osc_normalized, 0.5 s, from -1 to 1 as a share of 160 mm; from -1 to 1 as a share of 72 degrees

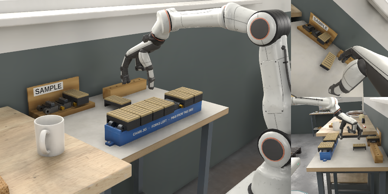R 692 -29 117, -2 -1 -100, 100 3 -2, 113, tips 21 -1 177, 34 134 178, 9 134 178, -14 57 94, -31 55 84. Base. Camera -295 1049 538, 63 -71 -32, -75 -66 2

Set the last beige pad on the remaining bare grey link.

[0.401, 0.280, -0.238, 0.000, -0.004, 0.009, -0.65, 0.000, 0.000, 0.000, 0.000, 0.000, 0.000, 0.000, 0.000, 0.000, 0.000, 0.000, 0.000, 0.000, 0.000, 0.000, 0.000, 0.000, 0.000]
